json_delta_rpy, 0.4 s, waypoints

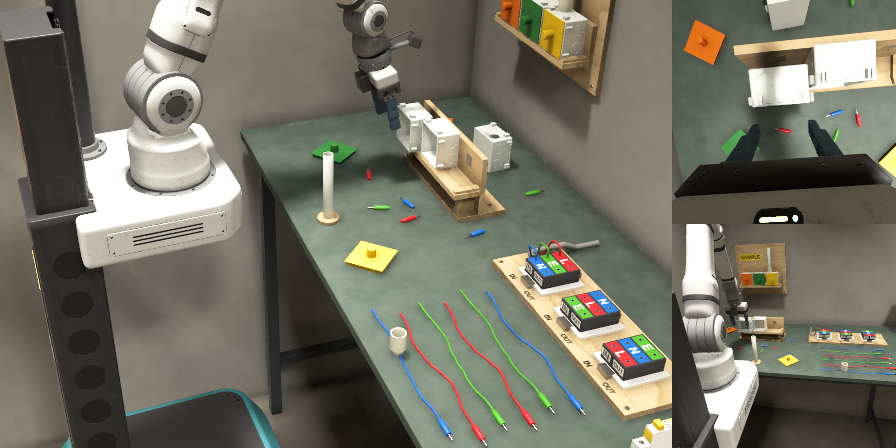R 530 68 142, 23 -1 -97, -5 -100 0, 69. Base. Camera -233 -1553 1015, 31 78 -54, 93 -37 0

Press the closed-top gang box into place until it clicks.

{"arm": {"position": {"x": 28.4, "y": -0.7, "z": -25.0}, "rotation": {"roll": 0.3, "pitch": -0.4, "yaw": 0.0}}}
